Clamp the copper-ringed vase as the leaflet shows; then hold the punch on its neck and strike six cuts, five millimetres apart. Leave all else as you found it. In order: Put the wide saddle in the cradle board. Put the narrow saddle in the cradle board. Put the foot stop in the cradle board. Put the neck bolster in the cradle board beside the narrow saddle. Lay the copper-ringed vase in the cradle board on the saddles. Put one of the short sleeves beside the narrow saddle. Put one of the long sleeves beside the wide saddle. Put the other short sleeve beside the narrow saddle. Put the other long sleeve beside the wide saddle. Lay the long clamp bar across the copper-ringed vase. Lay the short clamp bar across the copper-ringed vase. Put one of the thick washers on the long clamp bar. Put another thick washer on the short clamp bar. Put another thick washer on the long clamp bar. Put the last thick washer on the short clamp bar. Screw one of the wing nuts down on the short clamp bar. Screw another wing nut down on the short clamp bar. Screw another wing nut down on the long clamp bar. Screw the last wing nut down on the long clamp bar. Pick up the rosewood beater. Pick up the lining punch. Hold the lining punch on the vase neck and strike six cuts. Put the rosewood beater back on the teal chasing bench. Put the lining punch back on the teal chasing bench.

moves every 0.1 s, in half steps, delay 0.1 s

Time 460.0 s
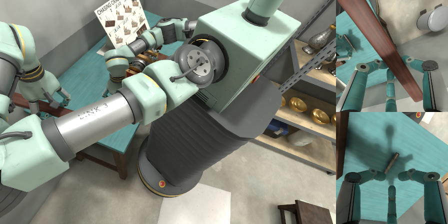C556 R469664368497600493459493409030t500477633i520511632m480511633e518599424 L427623327500600501475500403027t500533647i511489642m489489643e452560261

hold
hold
hold
R506496502 L504494501
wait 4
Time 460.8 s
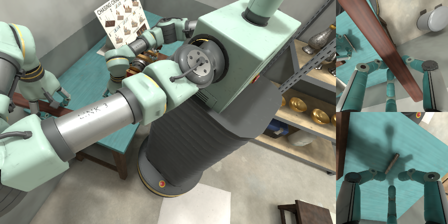C556 R469664368497600493459493409030t500477633i520511632m480511633e519599424 L427623327500600501475500403027t500533647i511489642m489489643e452560261

R502512501502502501500
R502528501
R502546501
R502552501500502500500
R502550501
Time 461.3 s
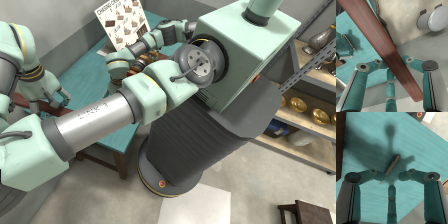C556 R469668368497600494458493409030t500477633i520511632m480511633e519601423 L427623327500600501475500403027t500533647i511489642m489489643e452560261

R504542501
R504532501
R504524501
R502514501
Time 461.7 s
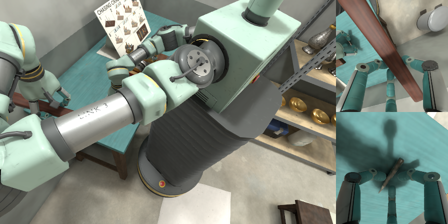C556 R469676368497600494458493410030t500477633i520511632m480511633e521606420 L427623327500600501475500403027t500533647i511489642m489489643e452560261

hold
hold
hold
Rt500505500i496498500m504498500
hold
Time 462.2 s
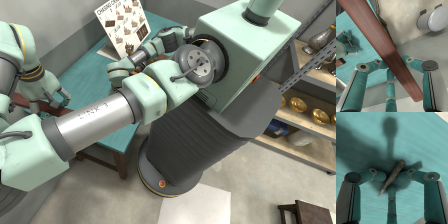C556 R469678368497600494458493410030t500477633i520511632m480511633e521607420 L427623327500600501475500403027t500533647i511489642m489489643e452560261

Ri496498500m504497500
Rt500503500i496498500m504497500
Rt500503500i496498500m504497500
Rt500503500i496498500m505498500
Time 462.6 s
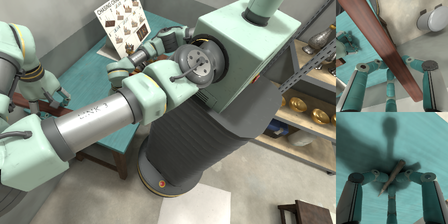C556 R469678368497600494458493410018t500483633i515509633m485508633e521607420 L427623327500600501475500403027t500533647i511489642m489489643e452560261

Rt500499500i496497500m505498500
Ri496497500m500500499
Ri496497500m498500500
Ri495497500
